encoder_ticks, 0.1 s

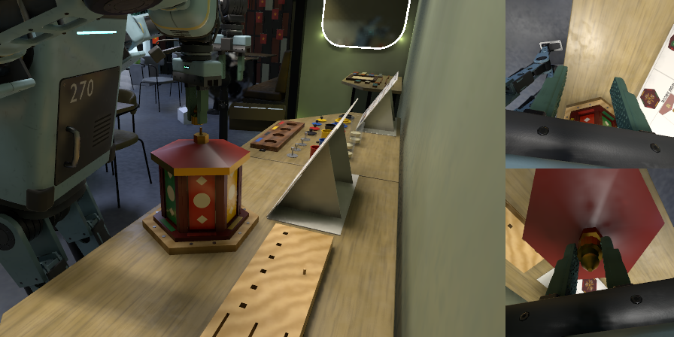R joints 123 20 -99 115 107 -81 -138, 344 -33 276, 0 -1 -100, -77 64 -1, 26. L joints 136 73 -109 121 -75 97 -59, 360 360 318, 0 1 -100, 96 -28 0, 50. Torso joints 498. Base. Camera 533 -796 468, -7 93 -37, 99 9 4
3446,2270,917,3354,3260,1129,478,26,3597,2877,810,3421,1193,3151,1374,50,498,0,0,2048

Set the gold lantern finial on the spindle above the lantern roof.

3440,2262,914,3345,3254,1131,477,1,3597,2877,810,3421,1193,3151,1374,50,498,0,0,2048
